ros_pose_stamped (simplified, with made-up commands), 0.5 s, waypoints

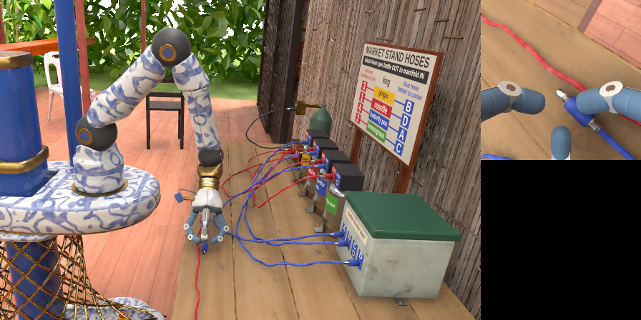R 385 -164 29, -1 -61 -79, 3 79 -61, 30, tips 0 -23 133, 20 11 133, -20 12 132. Base. Camera 404 -1018 606, 7 93 -36, 100 -4 7
pose: {position: {x: 0.3854, y: -0.1645, z: 0.0292}, orientation: {x: -0.017, y: -0.946, z: 0.322, w: 0.001}}
gripper: {position: 0.0301}
thumb: {thumb_x: 0.0000, thumb_y: -0.0232, thumb_z: 0.1327}
index: {index_x: 0.0200, index_y: 0.0113, index_z: 0.1330}
middle: {middle_x: -0.0199, middle_y: 0.0116, middle_z: 0.1324}
base: {forward: 0.0000, left: 0.0000, turn_left: 0.000}

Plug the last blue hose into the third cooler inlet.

pose: {position: {x: 0.4042, y: -0.1718, z: 0.0187}, orientation: {x: -0.017, y: -0.946, z: 0.323, w: 0.000}}
gripper: {position: 0.0299}
thumb: {thumb_x: 0.0000, thumb_y: -0.0233, thumb_z: 0.1328}
index: {index_x: 0.0194, index_y: 0.0109, index_z: 0.1327}
middle: {middle_x: -0.0199, middle_y: 0.0114, middle_z: 0.1331}
base: {forward: 0.0001, left: 0.0000, turn_left: 0.000}
